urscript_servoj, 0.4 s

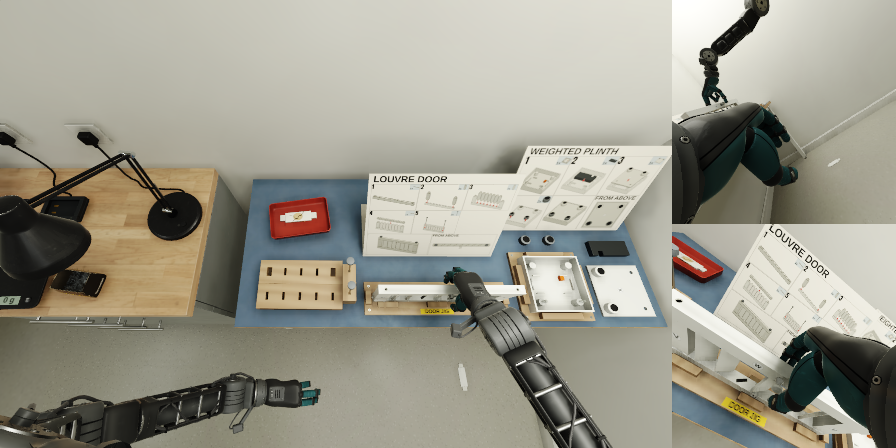R joints -5 47 -31 110 18 -45 29, 428 -245 945, 0 0 -100, 96 27 0, 52, tips 15 13 124, 24 80 125, 6 81 125, -10 42 59. L joints -17 31 -60 66 -15 36 8, 73 65 748, 13 -48 -87, -23 84 -50, 42, tips 14 -18 124, 24 -75 125, 6 -75 125, -10 -40 67. Torso joints 593. Base. Head 16 67. Camera 216 16 1732, 38 10 -92, 27 -96 0
servoj([-0.0885, 0.8192, -0.5417, 1.9200, 0.3201, -0.7874, 0.5144]) # right
rq_move(117) # right
set_thumb([0.015, 0.013, 0.124]) # right
set_index([0.024, 0.080, 0.125]) # right
set_middle([0.006, 0.081, 0.125]) # right
set_ring([-0.010, 0.042, 0.059]) # right
servoj([-0.2899, 0.5395, -1.0524, 1.1559, -0.2636, 0.6247, 0.1437]) # left
rq_move(144) # left
set_thumb([0.014, -0.018, 0.124]) # left
set_index([0.024, -0.075, 0.125]) # left
set_middle([0.006, -0.075, 0.125]) # left
set_ring([-0.010, -0.040, 0.067]) # left
set_torso([0.593])
set_base([0.000, 0.000, 0.0000])
set_head([0.2717, 1.1700])

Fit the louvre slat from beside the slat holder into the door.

servoj([-0.0569, 0.9069, -0.5502, 1.8595, 0.5952, -0.6518, 0.4296]) # right
rq_move(115) # right
set_index([0.024, 0.081, 0.125]) # right
set_ring([-0.010, 0.040, 0.065]) # right
set_thumb([0.015, -0.018, 0.124]) # left
set_base([0.000, 0.000, -0.0002])
